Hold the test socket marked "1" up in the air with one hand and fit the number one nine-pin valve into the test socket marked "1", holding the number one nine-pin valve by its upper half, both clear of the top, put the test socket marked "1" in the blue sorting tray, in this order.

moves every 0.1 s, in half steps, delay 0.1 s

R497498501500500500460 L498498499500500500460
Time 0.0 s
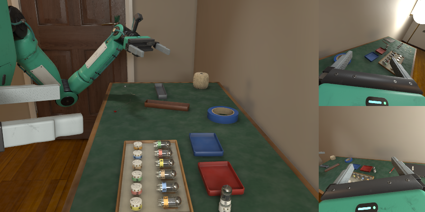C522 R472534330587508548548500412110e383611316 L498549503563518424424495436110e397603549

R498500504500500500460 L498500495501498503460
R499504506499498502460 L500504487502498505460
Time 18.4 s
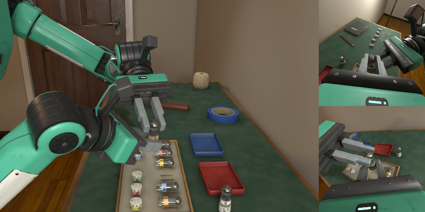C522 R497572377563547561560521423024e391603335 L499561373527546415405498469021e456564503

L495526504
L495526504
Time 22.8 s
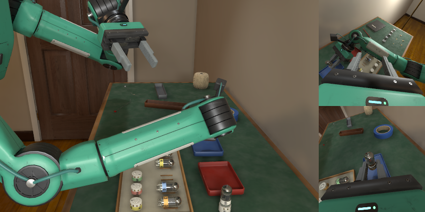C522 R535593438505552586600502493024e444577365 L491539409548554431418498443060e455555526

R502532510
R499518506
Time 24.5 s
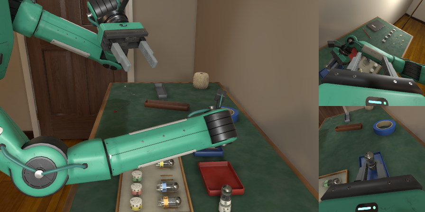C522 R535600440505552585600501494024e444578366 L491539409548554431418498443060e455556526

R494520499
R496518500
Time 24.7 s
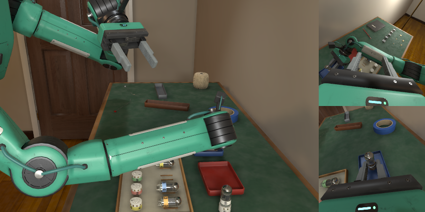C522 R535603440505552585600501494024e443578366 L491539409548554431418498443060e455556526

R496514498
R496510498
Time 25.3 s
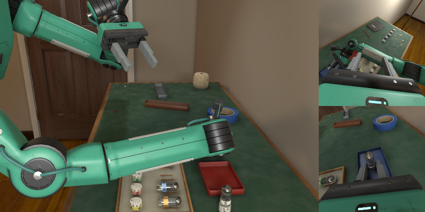C522 R535606440505552586600501494024e443578367 L491539409548554431418498443060e455556526

hold
R498500499500498500515
hold
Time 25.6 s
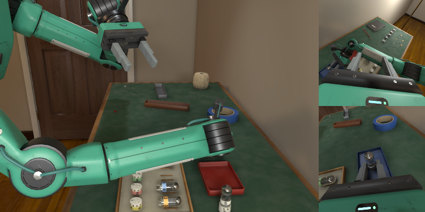C522 R535606440504551586600501494034e443578367 L491539409548554431418498443060e455556526

hold
hold
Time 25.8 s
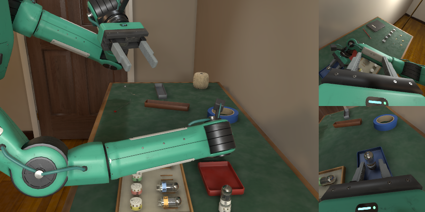C522 R535606440504551586600501495039e443578367 L491539409548554431418498443060e455556526

R496496498
R497492494
R498486487
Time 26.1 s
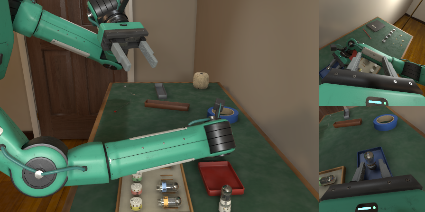C522 R535606440504552586600501495039e443578367 L491539409548554431418498443060e455556526

R498474474e498500490
R495460461
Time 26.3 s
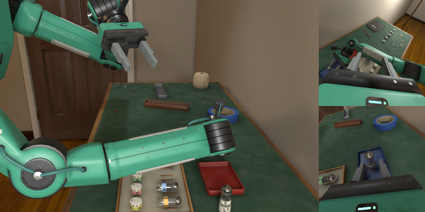C522 R535604438504552586600501495039e443579365 L491539409548554431418498443060e455556526

R496444452
R497432446500500500521
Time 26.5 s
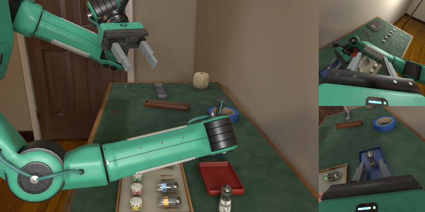C522 R534599433504552586600501494039e442579361 L491539409548554431418498443060e455556526

R497426446
R496430452
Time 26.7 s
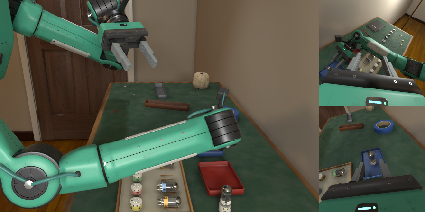C522 R534592427505552585600501494060e443578357 L491539409548554431418498443060e455556526

R495446466e507490483
R496466478e506492494
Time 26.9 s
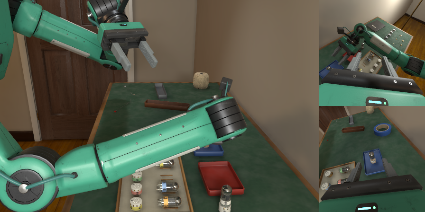C522 R534585423504552585600501494060e443577354 L491539408548554431418498443060e455556526

R498484490
R499494497
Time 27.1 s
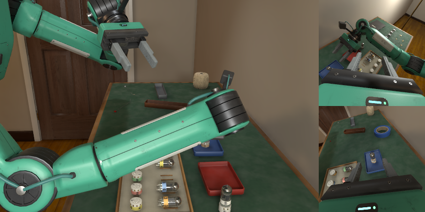C522 R534582421504552585600501494060e444577354 L491539409548554431418498443060e455556526

R497498501
hold
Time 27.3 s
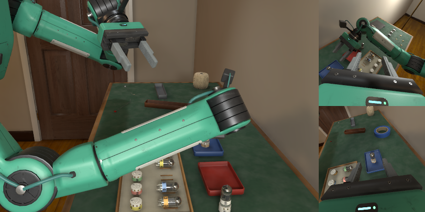C522 R534582421504552586600501494060e444576354 L491539409548554431418498443060e455556526

hold
hold
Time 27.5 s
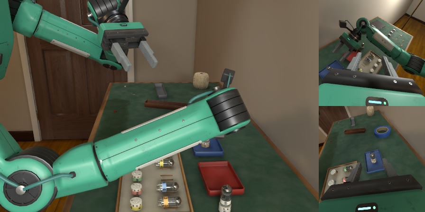C522 R534582421504552586600501494060e444576354 L491539409548554431418498443060e455556526

hold
R497498501
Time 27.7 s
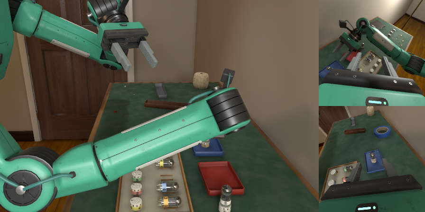C522 R534582421504552586600501494060e444576354 L491539409548554431418498443060e455556526

hold
hold
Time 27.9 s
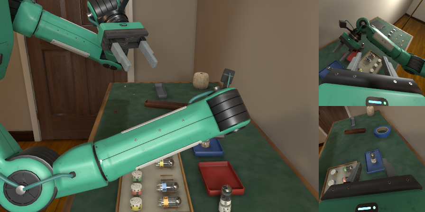C522 R534582421504552586600501494060e444577354 L491539409548554431418498443060e455556526

hold
hold
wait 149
done
